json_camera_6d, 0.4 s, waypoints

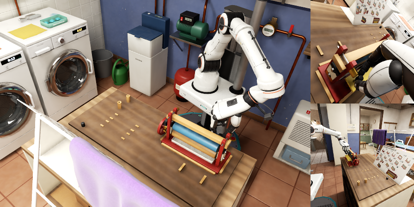R 278 132 1079, -3 77 64, -99 -10 7, 3, tips 21 50 176, 23 83 178, 9 64 89, -14 61 79, -31 59 72. Base. Camera 909, 2 -77 -64
{"arm": {"position": [0.278, 0.132, 1.079], "rotation": [-0.118, 0.635, -0.763, -0.993, -0.096, 0.073], "gripper": 0.003, "thumb": [0.021, 0.050, 0.176], "index": [0.023, 0.083, 0.178], "middle": [0.009, 0.064, 0.089], "ring": [-0.014, 0.061, 0.079], "little": [-0.031, 0.059, 0.072]}, "base": [0.000, 0.000, 0.000]}

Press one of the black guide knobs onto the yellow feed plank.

{"arm": {"position": [0.278, 0.137, 1.081], "rotation": [-0.117, 0.610, -0.784, -0.993, -0.075, 0.089], "gripper": 0.000, "thumb": [0.022, 0.058, 0.173], "index": [0.024, 0.075, 0.175], "middle": [0.009, 0.064, 0.089], "ring": [-0.015, 0.061, 0.079], "little": [-0.030, 0.059, 0.073]}, "base": [0.000, 0.000, 0.000]}
